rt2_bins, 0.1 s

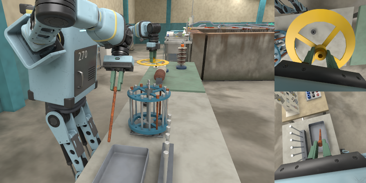R 339 -301 341, 1 -56 -83, -100 -1 0, 15. L 394 361 325, -1 0 -100, 33 95 0, 37. Base. Camera 559 -950 571, -20 92 -34, 98 20 -1

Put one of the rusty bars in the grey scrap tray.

0 127 121 110 122 128 128 255 128 128 128 128 128 128 191 128 128 128
